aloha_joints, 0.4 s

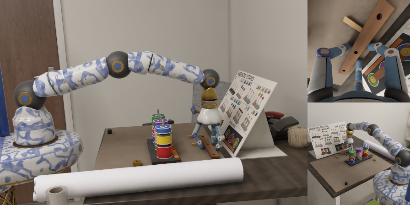R joints 21 67 3 41 2 71 -5, 675 -197 29, 4 7 -100, 96 -27 1, 51, tips 0 -34 147, 29 17 147, -29 17 147. Torso joints 528. Base. Camera 68 -1286 449, 33 92 -20, 94 -35 -5
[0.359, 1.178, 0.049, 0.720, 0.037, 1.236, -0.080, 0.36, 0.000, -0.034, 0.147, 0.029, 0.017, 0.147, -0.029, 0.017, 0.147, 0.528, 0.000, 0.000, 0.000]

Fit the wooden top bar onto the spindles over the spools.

[0.359, 1.178, 0.049, 0.719, 0.037, 1.236, -0.080, 0.15, 0.000, -0.023, 0.145, 0.018, 0.010, 0.144, -0.018, 0.010, 0.144, 0.528, 0.000, 0.000, 0.000]
